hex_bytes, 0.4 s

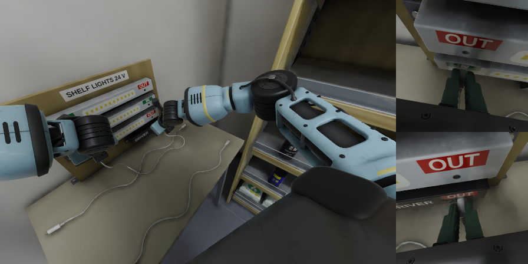R -189 447 501, -49 75 45, 57 -11 81, 10. L -346 374 297, -57 75 34, 61 11 78, 10. Base. Camera 500, 0 68 73, 100 0 0

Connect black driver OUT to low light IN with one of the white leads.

8037F4804800800800B4E7F08037F4800800800B498018017FE
